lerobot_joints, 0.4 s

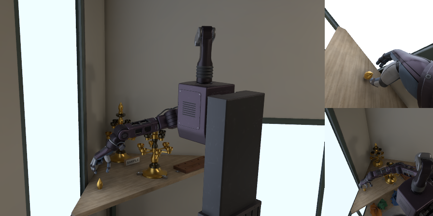R joints 62 1 -89 72 52 -46 18, 480 191 92, 0 0 -100, 50 86 0, 41, tips 12 13 105, 20 66 105, 5 66 105, -8 34 55, -18 33 50. Torso joints 804. Base. Camera -804 1033 704, 71 -68 -20, -69 -73 2
{"j1.pos": 61.8, "j2.pos": 0.6, "j3.pos": -89.2, "j4.pos": 72.0, "j5.pos": 52.0, "j6.pos": -46.3, "j7.pos": 18.2, "grip.pos": 50, "thumb_x.pos": 12.1, "thumb_y.pos": 12.9, "thumb_z.pos": 104.5, "index_x.pos": 19.7, "index_y.pos": 66.1, "index_z.pos": 105.2, "middle_x.pos": 5.5, "middle_y.pos": 66.0, "middle_z.pos": 105.1, "ring_x.pos": -8.5, "ring_y.pos": 33.8, "ring_z.pos": 55.4, "little_x.pos": -18.0, "little_y.pos": 32.5, "little_z.pos": 49.7, "t1.pos": 804.4, "forward.pos": 0.0, "left.pos": 0.0, "turn_left.pos": 0.0}

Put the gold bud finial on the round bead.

{"j1.pos": 60.5, "j2.pos": 0.2, "j3.pos": -89.5, "j4.pos": 69.8, "j5.pos": 51.4, "j6.pos": -44.6, "j7.pos": 17.1, "grip.pos": 50, "thumb_x.pos": 12.1, "thumb_y.pos": 12.7, "thumb_z.pos": 104.5, "index_x.pos": 19.7, "index_y.pos": 66.3, "index_z.pos": 105.3, "middle_x.pos": 5.5, "middle_y.pos": 66.1, "middle_z.pos": 105.0, "ring_x.pos": -8.5, "ring_y.pos": 33.9, "ring_z.pos": 55.3, "little_x.pos": -17.8, "little_y.pos": 32.4, "little_z.pos": 49.7, "t1.pos": 804.4, "forward.pos": 0.0, "left.pos": 0.2, "turn_left.pos": 0.0}
